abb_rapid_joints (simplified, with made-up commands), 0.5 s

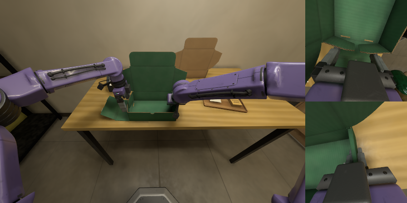R joints 148 18 32 110 -64 -45 85, 566 -131 28, 53 -1 -85, -2 -100 0, 13. L joints 127 30 57 85 -24 -94 -21, 548 139 57, -1 -10 -99, -100 2 1, 94. Torso joints 495. Base. Head -1 43. Camera 132 -1 457, 73 -1 -68, -2 -100 0
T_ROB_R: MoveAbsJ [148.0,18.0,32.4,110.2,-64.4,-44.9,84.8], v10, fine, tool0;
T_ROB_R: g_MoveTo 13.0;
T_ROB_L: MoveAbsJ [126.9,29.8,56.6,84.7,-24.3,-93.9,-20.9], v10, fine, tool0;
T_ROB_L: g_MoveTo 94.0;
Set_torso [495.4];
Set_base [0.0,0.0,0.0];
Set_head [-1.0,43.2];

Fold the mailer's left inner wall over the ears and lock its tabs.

T_ROB_R: MoveAbsJ [147.6,17.9,32.4,110.0,-64.3,-45.0,84.7], v10, fine, tool0;
T_ROB_R: g_MoveTo 4.3;
T_ROB_L: MoveAbsJ [125.6,19.7,57.6,80.9,-19.1,-94.0,-16.2], v150, fine, tool0;
